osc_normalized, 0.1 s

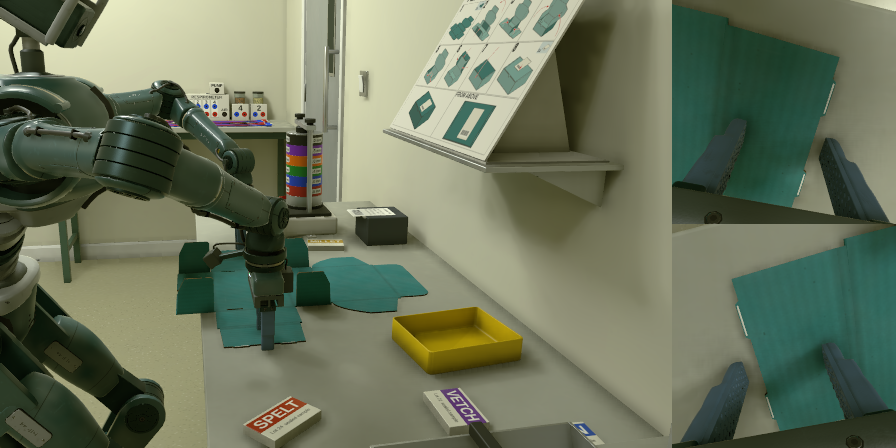R 403 -250 15, 0 7 -100, 0 100 7, 61. L 403 244 15, 0 -8 -100, 1 100 -8, 60. Base. Camera 289 -1225 464, 22 94 -26, 97 -23 2

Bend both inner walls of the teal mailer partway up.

[0.001, 0.011, 0.036, 0.037, -0.006, -0.004, -0.08, 0.000, -0.010, 0.037, -0.033, -0.002, 0.002, -0.09, 0.000, 0.000, 0.000]
